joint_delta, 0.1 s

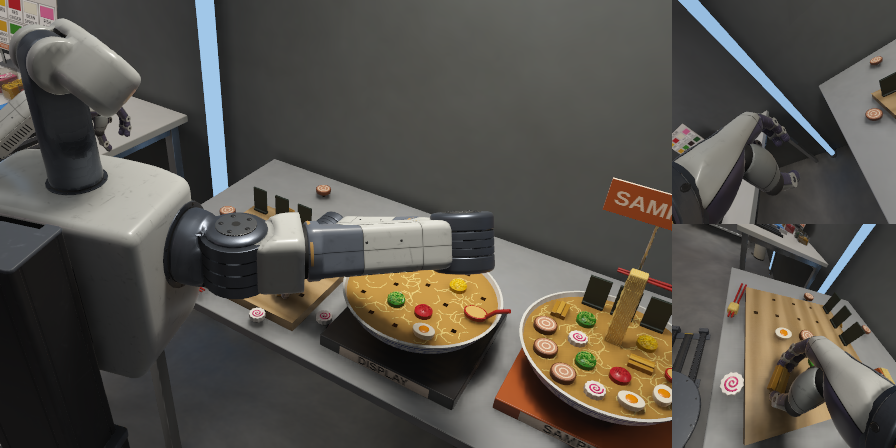R joints 88 65 -119 125 63 -28 32, 404 -159 33, -16 16 -98, 73 68 -1, 36, tips 15 21 124, 24 72 126, 6 72 125, -10 42 56, -22 42 51. L joints 39 56 -19 114 50 -79 27, 579 327 228, 20 -2 -98, -97 9 -21, 47, tips 15 -16 124, 23 -77 125, 6 -78 125, -10 -40 66, -21 -39 59. Torso joints 697. Base. Camera -545 -528 888, 80 21 -56, 28 -96 3

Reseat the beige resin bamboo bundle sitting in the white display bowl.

R495499500497495502502485t502523494i499488497m500489497r499500501l501499501 L500500500500500500500499t500500500i501499500m500500500r500500500l500500499
